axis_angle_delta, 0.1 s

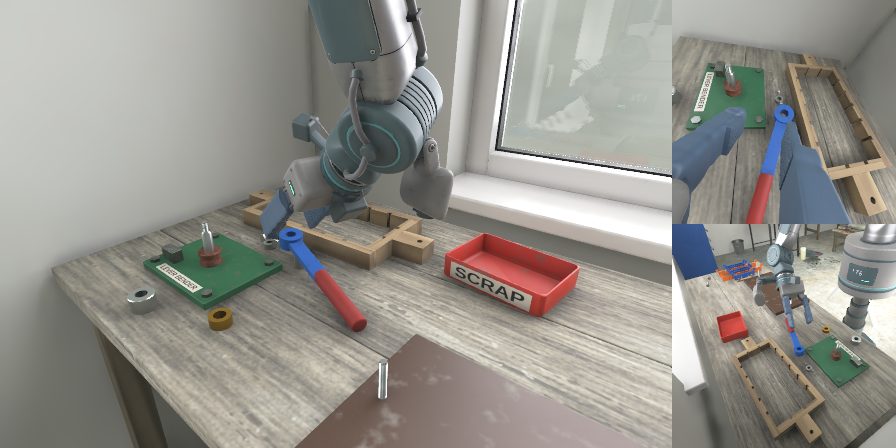R 701 -31 102, 46 59 -66, 79 -61 0, 47. Camera 226 -277 333, 84 36 -42, 38 -92 -3

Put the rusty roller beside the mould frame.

position: -0.1 4.5 1.2; rotation: -0.52 0.30 0.80 4.6
